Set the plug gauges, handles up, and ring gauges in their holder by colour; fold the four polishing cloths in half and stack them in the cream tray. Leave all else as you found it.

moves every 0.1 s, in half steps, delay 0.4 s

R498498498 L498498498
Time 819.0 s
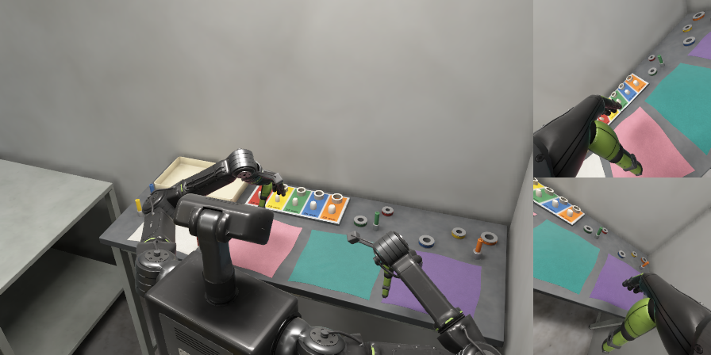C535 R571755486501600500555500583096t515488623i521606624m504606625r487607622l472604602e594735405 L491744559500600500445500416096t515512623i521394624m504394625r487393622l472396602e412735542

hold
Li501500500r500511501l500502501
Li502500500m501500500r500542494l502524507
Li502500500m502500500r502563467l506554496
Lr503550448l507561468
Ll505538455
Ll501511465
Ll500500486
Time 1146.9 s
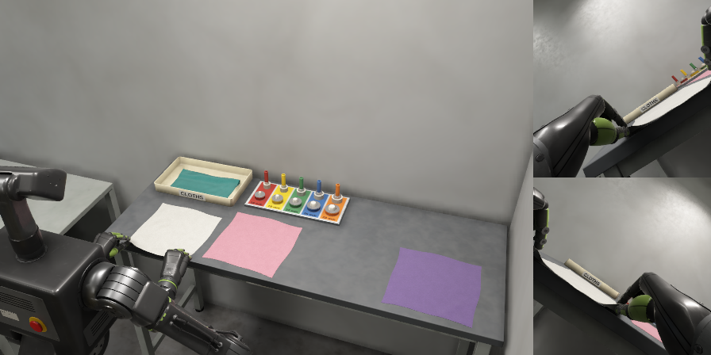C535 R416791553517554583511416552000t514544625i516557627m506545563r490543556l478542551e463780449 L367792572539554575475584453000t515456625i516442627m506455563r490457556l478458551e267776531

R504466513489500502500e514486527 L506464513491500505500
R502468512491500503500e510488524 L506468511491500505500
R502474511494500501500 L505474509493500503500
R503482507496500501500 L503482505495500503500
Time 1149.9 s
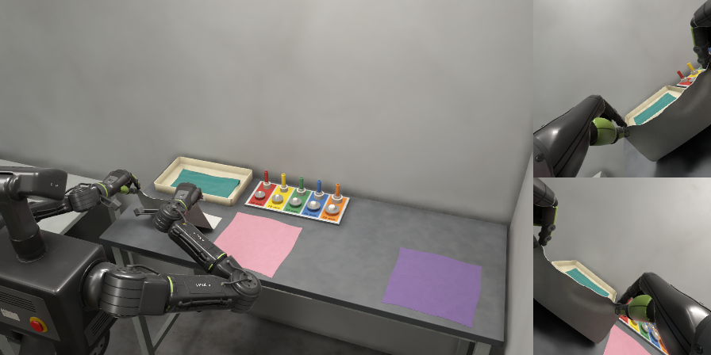C535 R426753578512580558516440579000t514544625i516557627m506545563r490543556l478542551e470759484 L377755597527581552463559428000t515456625i516442627m506455563r490457556l478458551e282753558

R503446509491500503500 L503446509491500505500
R503442509492500501500 L503444509493500503500e520458515
R501442506492500501500 L503444507493500503500
R501446504494500501500 L501446504493500503500
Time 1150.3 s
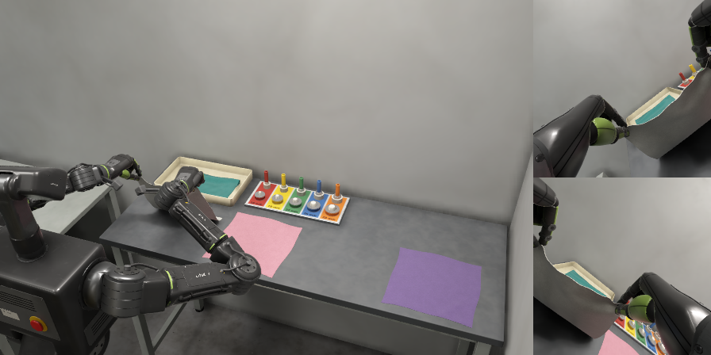C535 R427743582511585552517447583000t514544625i516556627m506545563r490543556l478542551e470750492 L379744602525585547460553425000t515456625i516442627m506455563r490457556l478458551e286746562

R501452504494500501500 L502450502493500503500
R502460502496500501500 L502460502495500503500
R502468502496500501500 L502468502497500504500
R502476502 L502476502498500502500
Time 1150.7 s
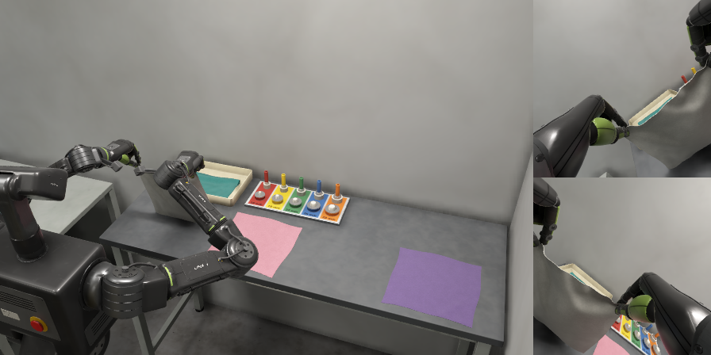C535 R428730585510588546518453587000t514544625i516556627m506545563r490543556l478542551e468740500 L380732604522589541459546422000t515456625i516442627m506455563r490457556l478458551e292735566

R500482500 L500482500
R498488498500500500500 L500490498
L498494498500500500500
hold
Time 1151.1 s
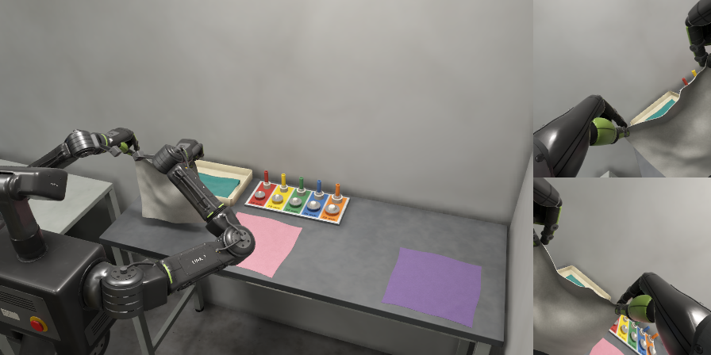C535 R428723585509590543518456588000t514544625i516556627m506545563r490543556l478542551e467736503 L380724605520590538458543420000t515456625i516442627m506455563r490457556l478458551e295731567

hold
hold
L500498498 B502500500
B508501500
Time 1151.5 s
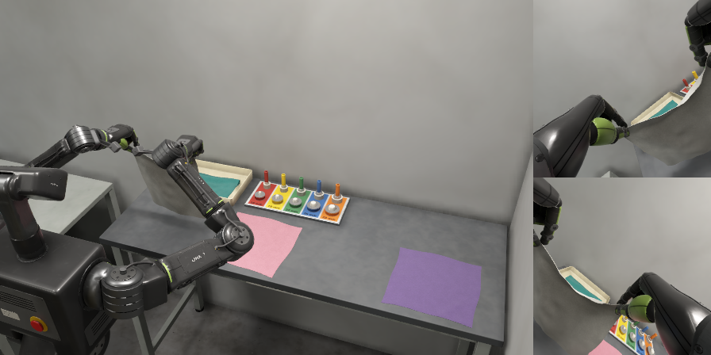C535 R429720586509590542518457588000t514544625i516556627m506545563r490543556l478542551e466734504 L380722605520591537458542420000t515456625i516442627m506455563r490457556l478458551e296730567

R500498500 B518502500
B529502500
R501502508498500502500 B539503500
B545503500
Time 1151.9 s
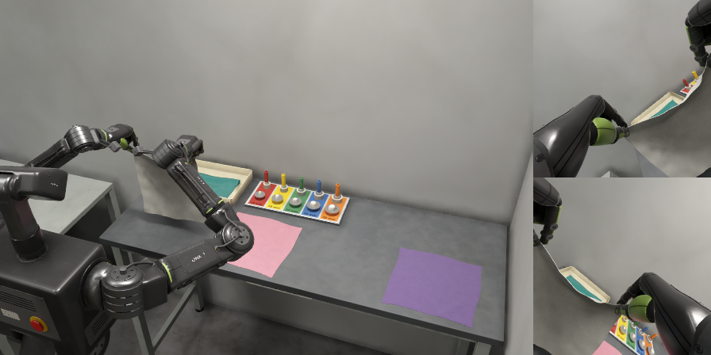C535 R429720586509590542518457588000t514544625i516556627m506545563r490543556l478542551e466734504 L380722605520591537458542420000t515456625i516442627m506455563r490457556l478458551e296730568

B549504500
B551504500
B549504499
B545503499
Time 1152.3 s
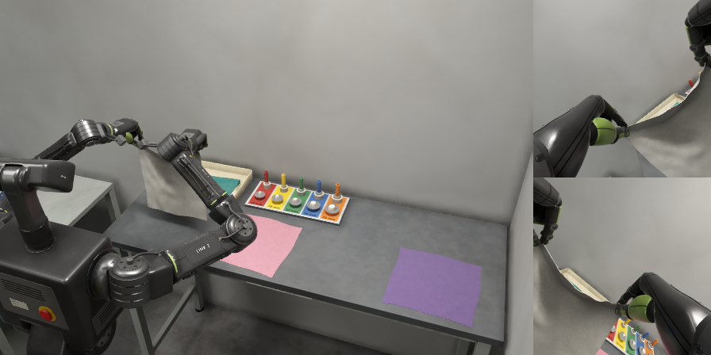C535 R432720599508590542519457589000t514544625i516556627m506545563r490543556l478542551e471734520 L384722619520591538458542420000t515456625i516442627m506455563r490457556l478458551e301730584

B539503500
B531503500
R499496494 B521502500
B511501500
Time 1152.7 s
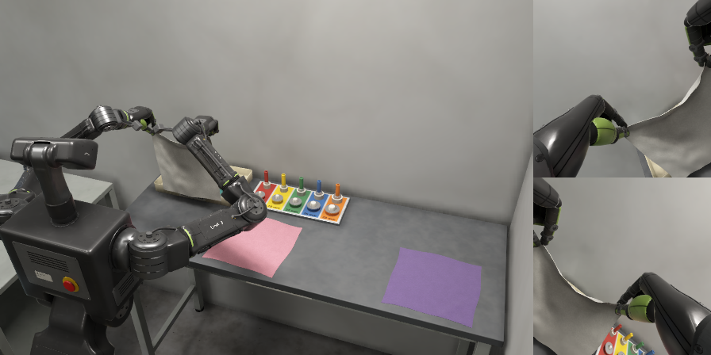C535 R438721619508591541519458589000t514544625i516556627m506545563r490543556l478542551e475734536 L390722638520591537458542420000t515456625i516442627m506455563r490457556l478458551e305730600

hold
hold
hold
hold
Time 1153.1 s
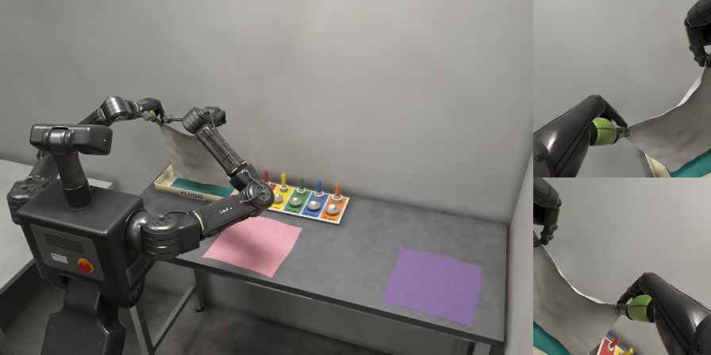C535 R442721632508591541519458589000t514544625i516556627m506545563r490543556l478542551e479734549 L394722651520591537458542420000t515456625i516442627m506455563r490457556l478458551e309729613

hold
hold
hold
hold
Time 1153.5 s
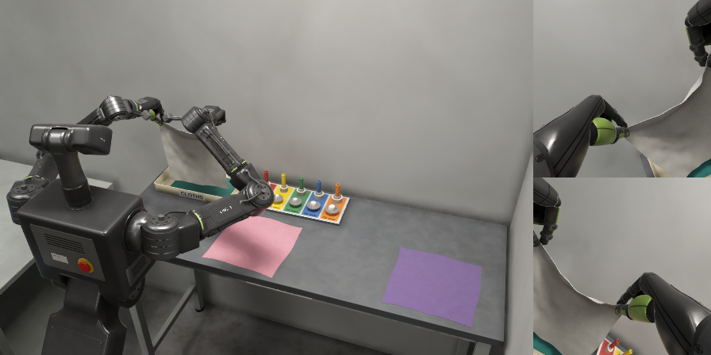C535 R442720631508590542519457588000t514544625i516556627m506545563r490543556l478542551e480734550 L394721651520590538458543420000t515456625i516442627m506455563r490457556l478458551e309729614

hold
R500498498
hold
hold
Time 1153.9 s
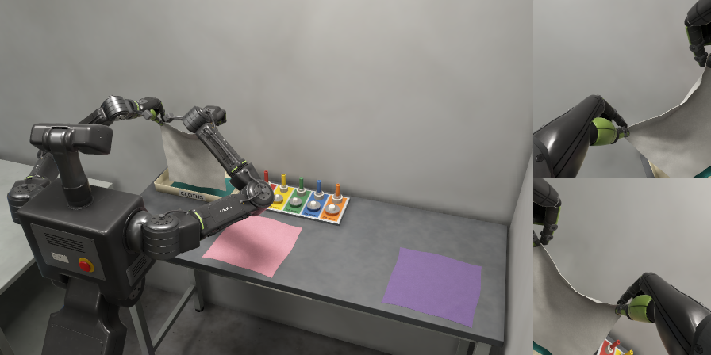C535 R442721632508591541519458589000t514544625i516556627m506545563r490543556l478542551e479734550 L394722652520591537458542420000t515456625i516442627m506455563r490457556l478458551e309730614

hold
hold
hold
hold
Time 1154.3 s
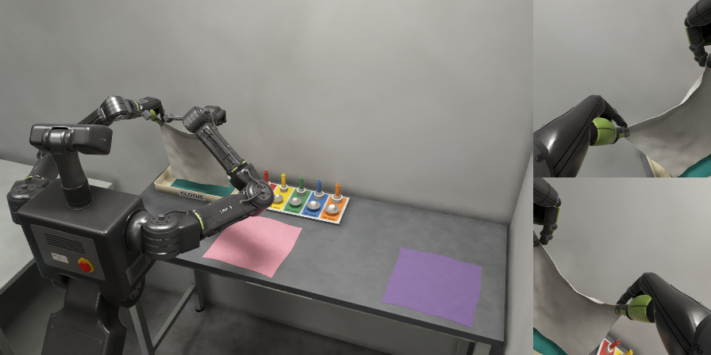C535 R442720632508591542519458589000t514544625i516556627m506545563r490543556l478542551e480734550 L394722652520591537458542420000t515456625i516442627m506455563r490457556l478458551e309730614

hold
hold
hold
hold
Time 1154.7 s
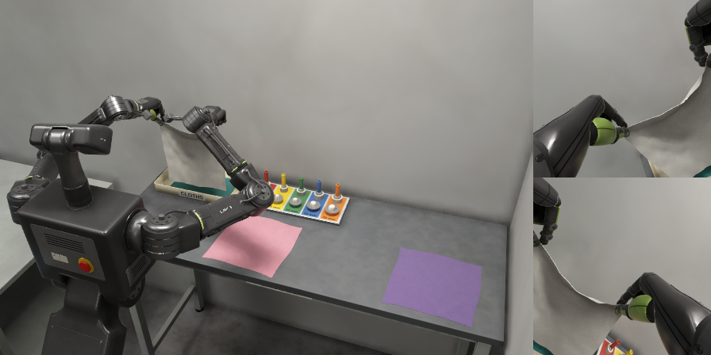C535 R442721632508591542519458589000t514544625i516556627m506545563r490543556l478542551e480734550 L394722652520591537458542420000t515456625i516442627m506455563r490457556l478458551e309730614

R498502498 L498502498
R498508498 L498508498
R496512497 L497514495
R496516497 L497516493
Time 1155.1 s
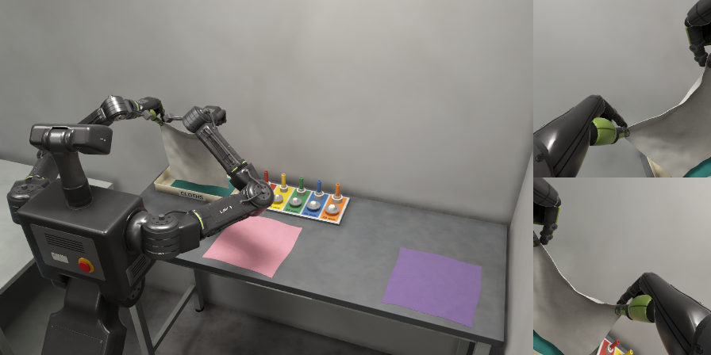C535 R442721632508591542519458589000t514544625i516556627m506545563r490543556l478542551e480734550 L394722652520591537458542420000t515456625i516442627m506455563r490457556l478458551e309730614

R497522495 L495520493
R497528495 L495526495
R498530498 L496530497
R500530502 L500530500
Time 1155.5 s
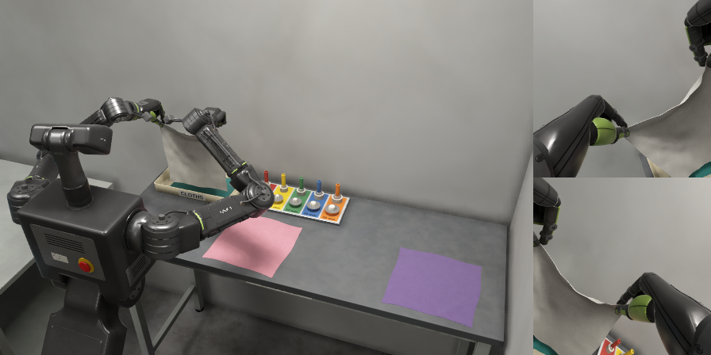C535 R442722632508591542519458589000t514544625i516556627m506545563r490543556l478542551e480735550 L394724651520591537458542420000t515456625i516442627m506455563r490457556l478458551e309731614

R503528507 L503526507
R506522515 L506522515
R509518522 L509516522
R510512526 L510512526
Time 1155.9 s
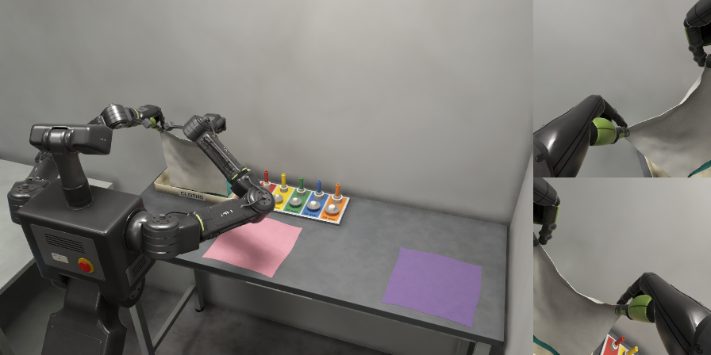C535 R442728632508591542519458589000t514544625i516556627m506545563r490543556l478542551e480739548 L393730651520591537458542420000t515456625i516442627m506455563r490457556l478458551e307735613

R510512526 L510514528
R510516526 L510516526
R508520524 L511518522
R509522520500500498500 L509520522
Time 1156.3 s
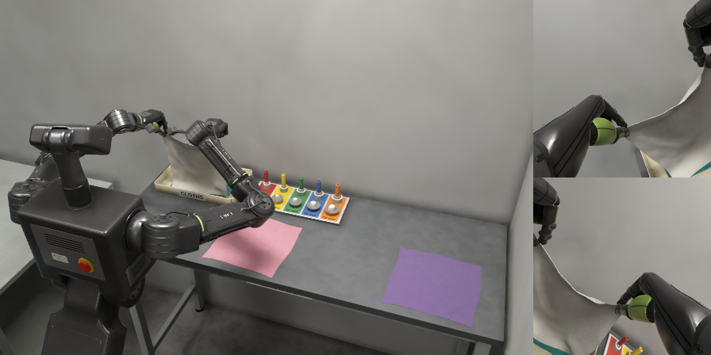C535 R443734636508591541519458589000t514544625i516556627m506545563r490543556l478542551e480742548 L394735654520591537458542420000t515456625i516442627m506455563r490457556l478458551e307738612

R509524520 L509522522
R509522522 L509522520
R509522522 L509522520
R507522519 L509522522e506506499
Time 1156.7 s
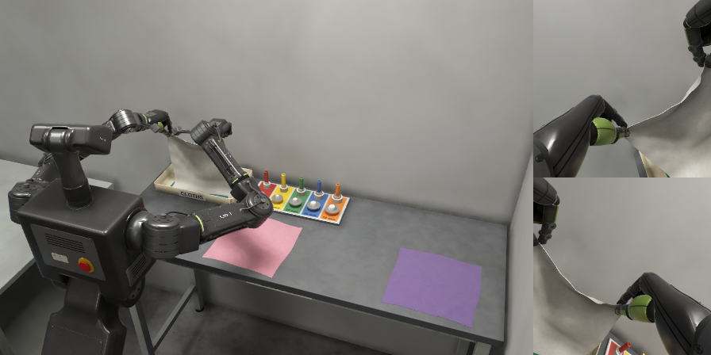C535 R445738642508591541519458589000t514544625i516556627m506545563r490543556l478542551e478744548 L397739660520591537457542420000t515456625i516442627m506455563r490457556l478458551e309739612

R507524519 L509524522e506506499
R509524522 L509522522e508506499
R509524522 L509522522
R509522520 L509522522
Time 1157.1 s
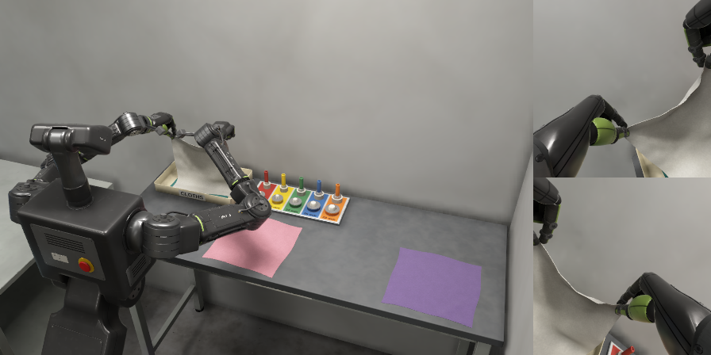C535 R448744648509591541519458589000t514544625i516556627m506545563r490543556l478542551e477746549 L399745666520591537457542420000t515456625i516442627m506455563r490457556l478458551e310742612

R509522520 L509522520
R509522522 L507522519
R507522521 L507522521
R507522519 L509522522
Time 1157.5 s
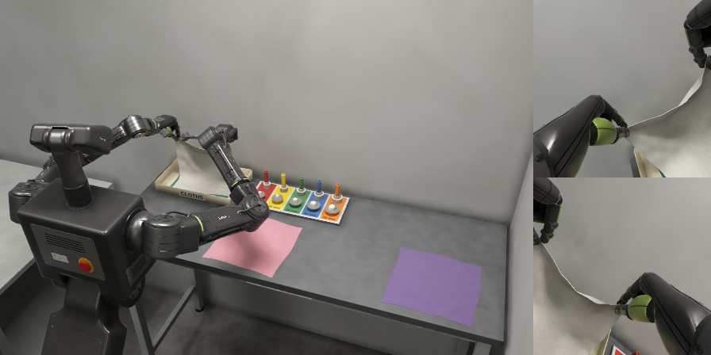C535 R449750653509591541519458589000t514544625i516556627m506545563r490543556l478542551e475748550 L401751672520591537457542420000t515456625i516442627m506455563r490457556l478458551e312743612

R507522517 L507522517
R506520513 L506520513
R503518509 L503518509
R501516504500500500500 L501514504
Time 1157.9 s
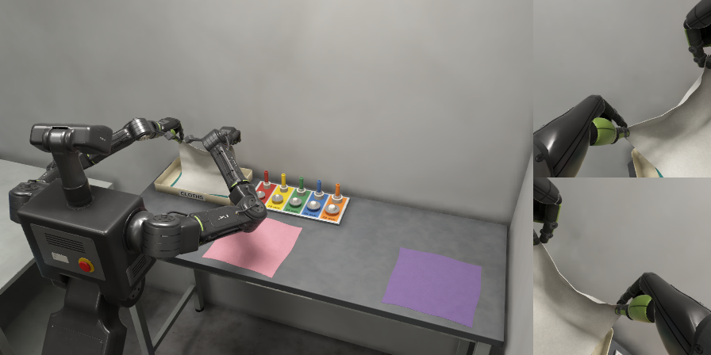C535 R451754657509591541519458589000t514544625i516556627m506545563r490543556l478542551e473749551 L403756676520591537457542420000t515456625i516442627m506455563r490457556l478458551e314745611

R500510500e500498502 L502510500
R500506498 L502506498
R502502498 L500504498
hold
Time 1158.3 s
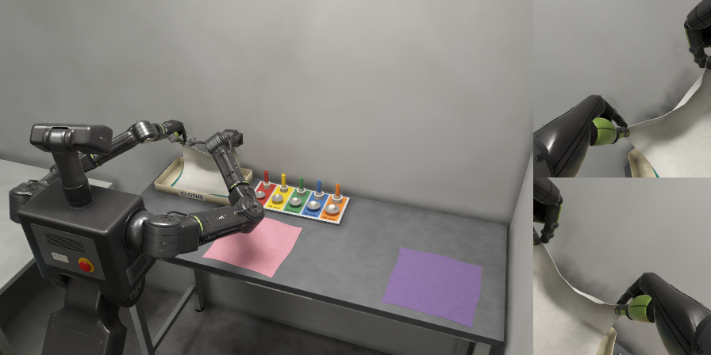C535 R453760661509591541519458589000t514544625i516556627m506545563r490543556l478542551e471751552 L404761680520591537457542420000t515456625i516442627m506455563r490457556l478458551e316747611

L498498500
hold
hold
hold
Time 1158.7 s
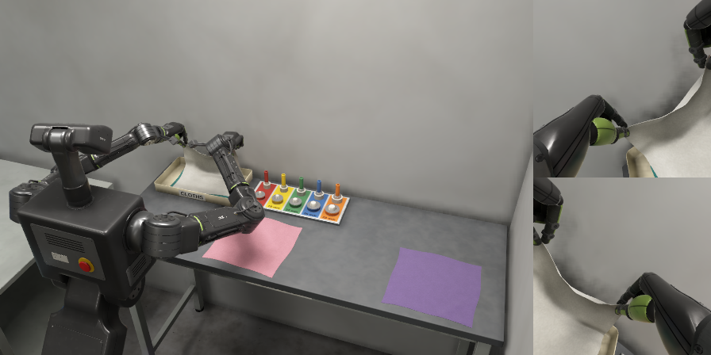C535 R453762661509591541519458589000t514544625i516556627m506545563r490543556l478542551e472751551 L404763680520591537457542420000t515456625i516442627m506455563r490457556l478458551e317748611

hold
hold
L499496496
hold
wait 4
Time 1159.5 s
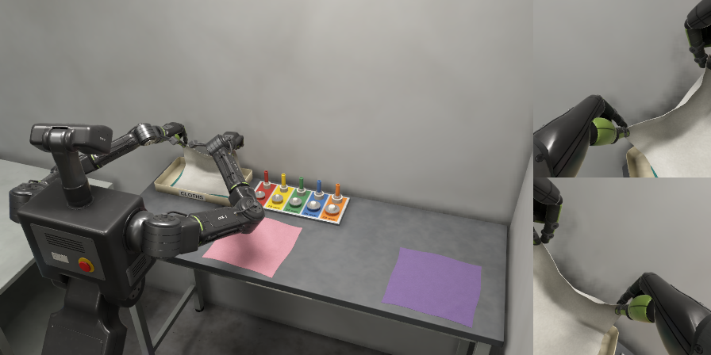C535 R453762661509591541519458589000t514544625i516556627m506545563r490543556l478542551e472751551 L404763680520591537457542420000t515456625i516442627m506455563r490457556l478458551e317748611

R499500496 L499500496
R497504491 L499504492
R498508488498500500500 L498510489500498500500
R498512488 L498514486498498502500
R498516486498498502500 L499518484
R497518481 L497520479498500502500
R496520477498500502500 L496520477496500501500
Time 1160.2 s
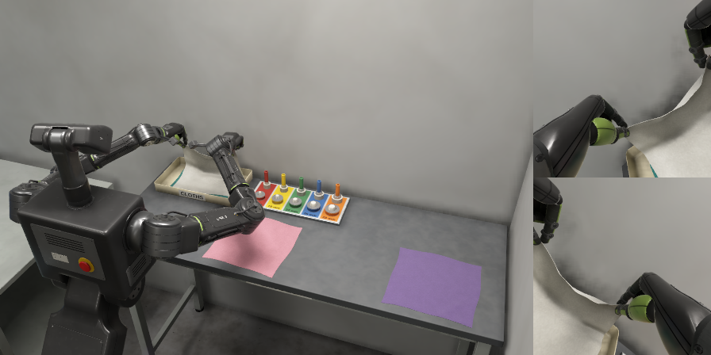C535 R453762661509591541519458589000t514544625i516556627m506545563r490543556l478542551e472751551 L404763680520591537457542420000t515456625i516442627m506455563r490457556l478458551e316748610

R496520477496500499500 L494522475496500501500
R496520477496500499500 L494522473498500502500
R496522477496500501500 L492522472498500502500e490508496
R496522477496500501500 L492522472496500501500
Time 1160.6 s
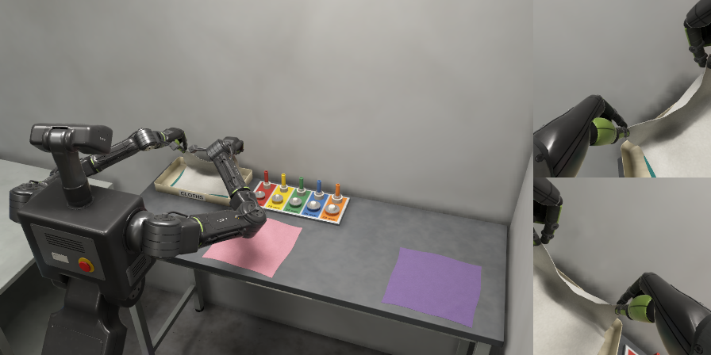C535 R452766658508591540518459590000t514544625i516556627m506545563r490543556l478542551e473754549 L404768676519591536458541419000t515456625i516443627m506455563r490457556l478458551e315751610

R496522477494500501500 L494520475495500503500
R494520477 L494520473495500503500
R494520475496500501500 L492520472495500503500
R494520475494500501500 L492520472495500503500
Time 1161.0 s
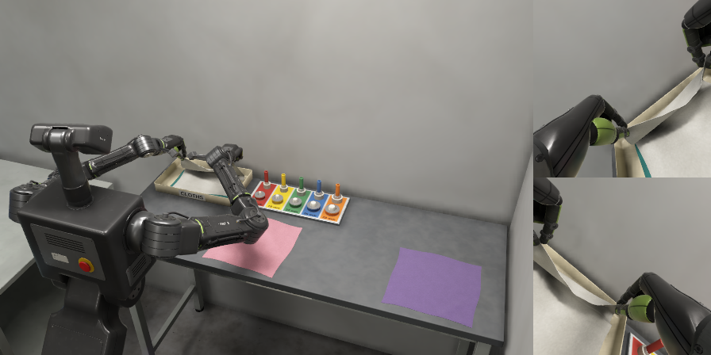C535 R451771653508592537518462591000t514544625i516556627m506545563r490543556l478542551e475757545 L403773671518592534457538418000t515456625i516443627m506455563r490457556l478458551e313753608

R494518475494500501500 L492518472496500501500
R492518474494500501500 L493520470493500503500
R492520474494500501500 L493518470493500503500
R494516477494500501500 L492514472495500503500
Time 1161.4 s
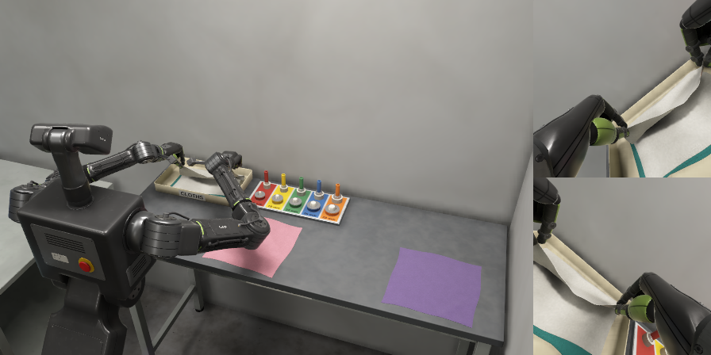C535 R450777647507594534519466592000t514544625i516556627m506545563r490543556l478542551e476760541 L401779664515594530457534417000t515456625i516443627m506455563r490457556l478458551e311756607

R495514479494500501500 L492514476495500503500
R495512483496500501500 L493512479496500501500
R494508485496500501500 L495508483496500501500
R496504489e504496499 L496504487
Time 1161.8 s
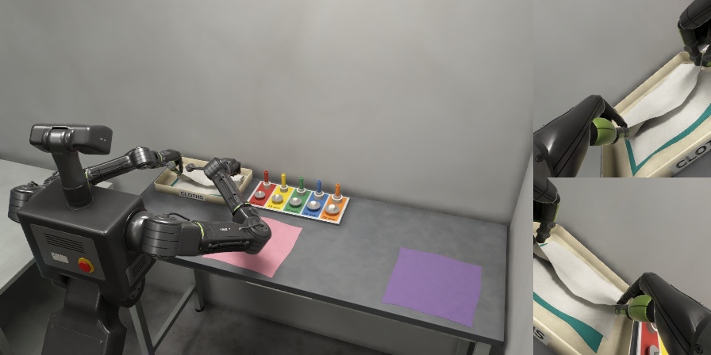C535 R449781643506595530519470593000t514544625i516556627m506545563r490543556l478542551e477761539 L400783659514595527456530415000t515456625i516443627m506455563r490457556l478458551e309758606

R497504491 L497504491
L497502495
hold
R498498498 L498498498
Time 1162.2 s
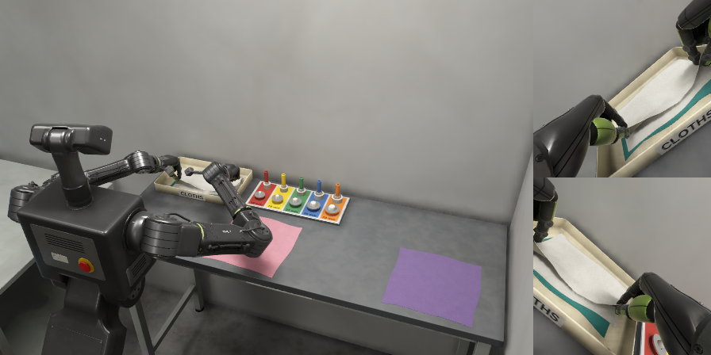C535 R448784639505596526519473594000t514544625i516556627m506545563r490543556l478542551e477762538 L398786654512596524456527414000t515456625i516443627m506455563r490457556l478458551e308760605

hold
hold
hold
hold
hold
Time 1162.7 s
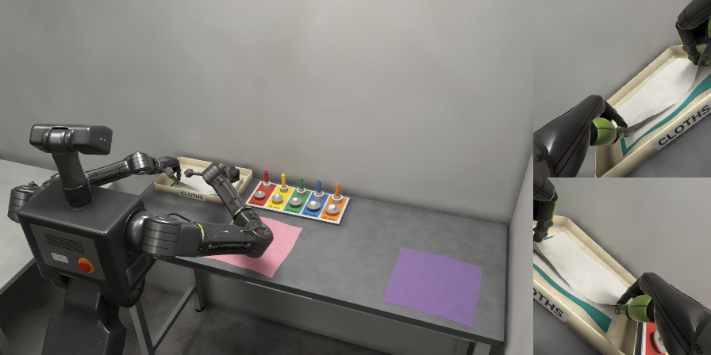C535 R448785638505596526519474595000t514544625i516556627m506545563r490543556l478542551e478762537 L398787653512596523456526414000t515456625i516443627m506455563r490457556l478458551e307760604

Rt502515495i503485494m500500501r500500501l500500501 Lt502484495i503516494r500500501
R500496500t501502498i501496497m500500502r500499504l501499503 L500496500t501498498i501505497m500500503r500502503l501501503
Rt501486500i499508499m500499505r500498508l501498507 Lt500514500i499493499m500503506r500503508l501502507
R500496502t500481499i498512499m500499506r500499506l500498504 L502496500t500519499i498489499m500501506r500502505l500502505
Rt500481499i498513500r500500503l500499502 Lt500520499i498487500
R500496500t500490499i499507500r500500502l500500502 L500496500t500510499i499493500m500500502r500500502l500500502
R500496500t500497500m500500502r500500502 L500496502t500503500i500498500m500500502
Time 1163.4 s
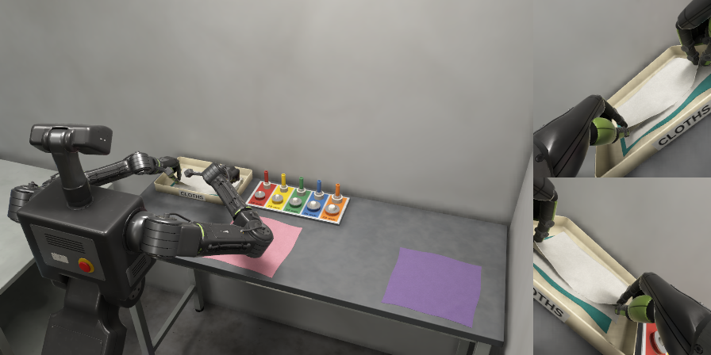C535 R448785638505597526519474595000t514543625i517557626m506545565r490542558l478541553e478762537 L398787654512596523456526414000t515457625i516442626m506456565r490458558l479459553e307760604

R500494500m500500502 Lm500500502r500500502
R498490498m500500502r500499501l500500501 L498490498m500500502r500500502l500500501
R499484496m500500502r500499501 L497482493m500500502e499486506
R497476491498500500500i500499500m500500502l501500501 L495476491498500502500m500500502
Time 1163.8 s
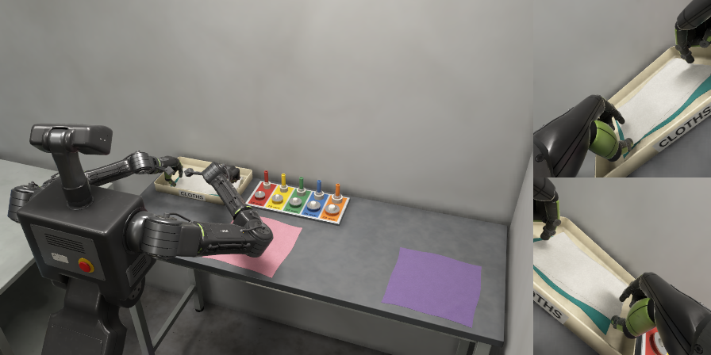C535 R448785639505597526519474595017t515524624i515569625m506544570r490541564l478539558e478762537 L398786654512596523456526414017t515476624i515431625m506457571r490460564l478460558e308760605

R494472485496500501500 L496474487m500499502
R490474476491500503500m500500502 L493476479493500505500
R487476467488500502500m500500501 L490478472487500508500
R484478461481500503500 L489478468483502507500
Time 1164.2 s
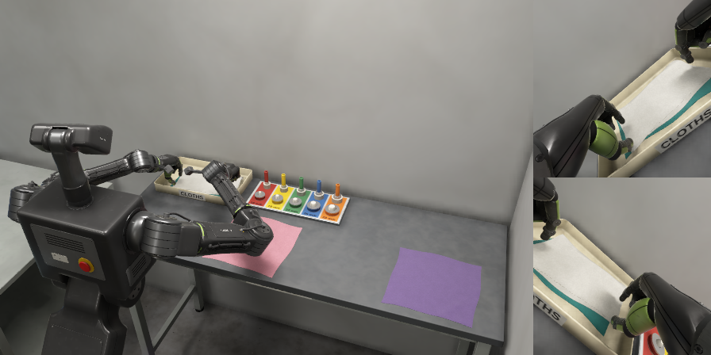C535 R448782638505597525519474595017t515525624i515570625m506544573r490540566l478539559e478760538 L398783653512597523456526414017t515476624i515431625m507457573r490460566l478460559e307757606

R483480457479500505500 L488480465482502509500
R484482461483500503500 L487482469484500510500
R487486469486500502500 L492486474488500508500
R489490478489500502500 L493490481491500505500
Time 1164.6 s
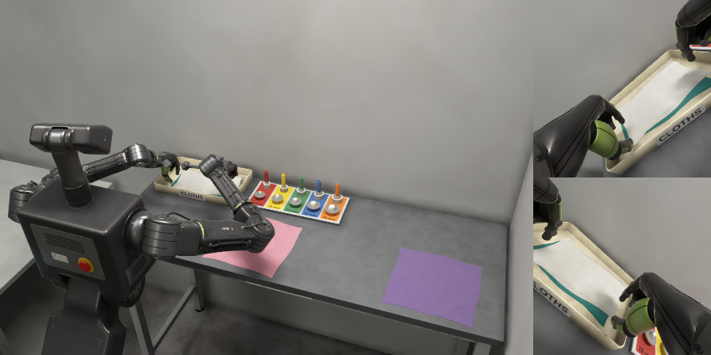C535 R446778633504598518520481596016t515525624i515569625m507544574r490540566l479540559e479758538 L397779649508598516455518413017t515475624i515431625m507456574r490460566l478460559e308755607

R492492485491500503500 L494492487493500503500
R496494489
L499496496498500502500
hold
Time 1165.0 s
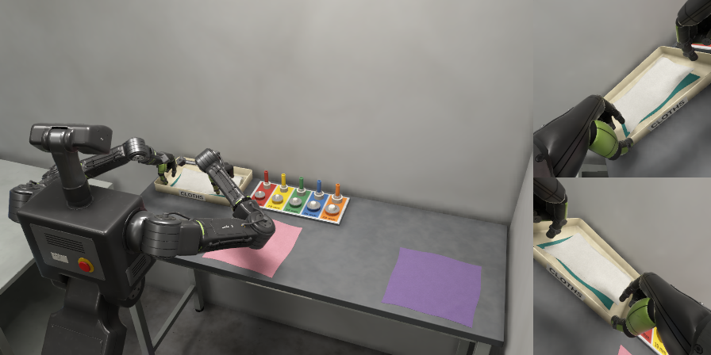C535 R442775624501600505520494598016t515525624i515569625m507544574r490540566l479540559e480756540 L394776642502600505454506412017t515475624i515431625m507456574r490460566l478460559e309752608

R500498498
hold
hold
hold
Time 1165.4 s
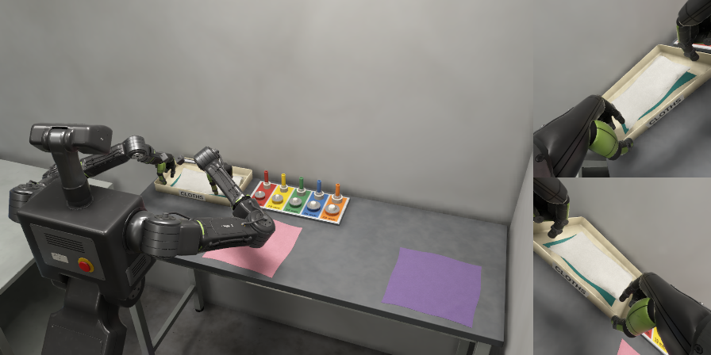C535 R442774623501600503520497598016t515525624i515569625m507544574r490540566l479540559e480755540 L394776641501600503454503411017t515475624i515431625m507456574r490460566l478460559e309752608

B497495500
B492487500
B485478501
B480469501
B475461501
B471455501
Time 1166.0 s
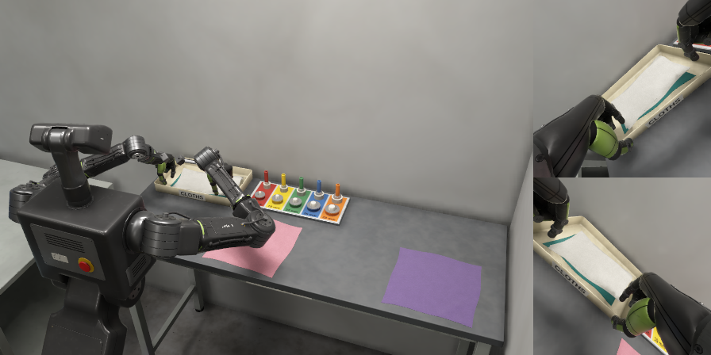C535 R442774622501600503520497598016t515525624i515569625m507544574r490540566l479540559e480755540 L394776641502600502454503411017t515475624i515431625m507456574r490460566l478460559e310752608

B468451501
B466447501
B464445501
B464445501
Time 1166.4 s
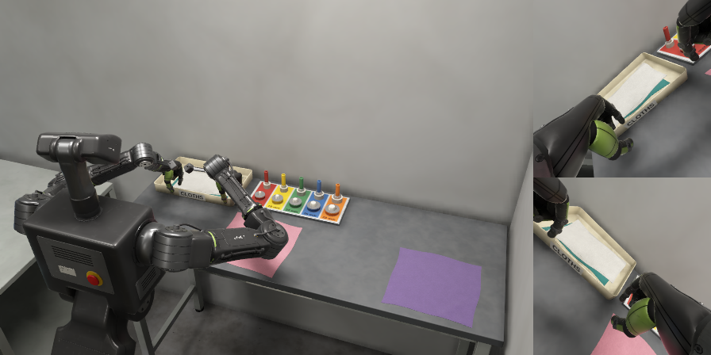C535 R453774608501600503520497598016t515525624i515569625m507544574r490540566l479540559e489755527 L404776626501600503454503411017t515475624i515431625m507456574r490460566l478460559e319752595

B465446501
B466448501
B469452501
B473458501
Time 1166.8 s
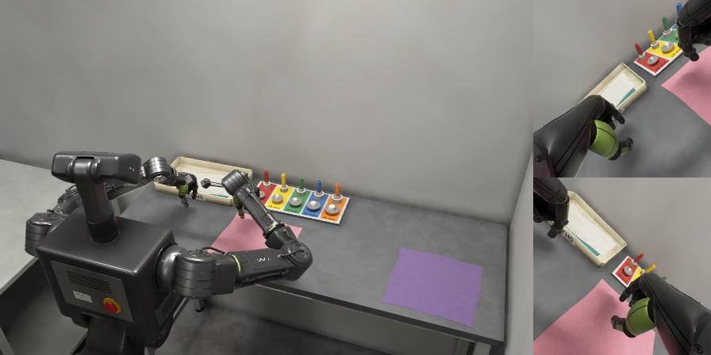C535 R471774583501600503520497598016t515525624i515569625m507544574r490540566l479540559e509755500 L423776601501600503454503411017t515475624i515431625m507456574r490460566l478460559e338752567

B477465501
B482473501
B488481500
B494491500
